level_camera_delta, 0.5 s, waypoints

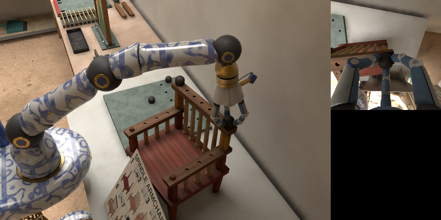R 189 670 675, 15 99 0, 0 0 -100, 28, tips 0 -23 146, 19 11 146, -18 10 146. Base. Camera 1064, 0 68 73, 100 1 0

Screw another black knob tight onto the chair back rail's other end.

R500490500501502500506t500497500i503502500m498501500 B500500500
